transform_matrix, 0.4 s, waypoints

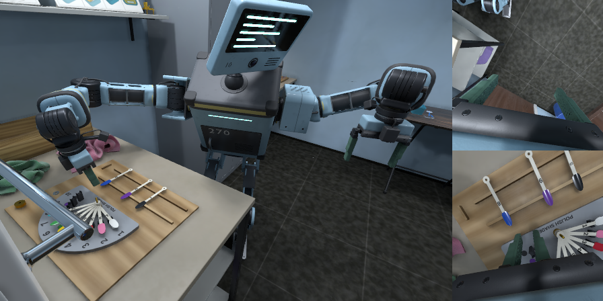R 507 -376 81, -17 12 -98, 60 80 0, 22. L 391 436 231, 0 0 -100, 0 100 0, 110. Base. Camera 1006 107 548, -86 -12 -50, -17 98 7
right matrix: -0.786 0.596 -0.166 0.507 0.584 0.803 0.119 -0.376 0.204 -0.003 -0.979 0.081; gripper: 0.022
left matrix: -1.000 0.000 0.000 0.391 0.000 1.000 -0.001 0.436 0.000 -0.001 -1.000 0.231; gripper: 0.110
base: 0.000 0.000 0.000

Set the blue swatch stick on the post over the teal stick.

right matrix: -0.900 0.389 -0.197 0.417 0.380 0.921 0.082 -0.374 0.213 -0.001 -0.977 0.060
left matrix: -1.000 -0.001 -0.001 0.391 -0.001 1.000 0.000 0.436 0.001 0.000 -1.000 0.231
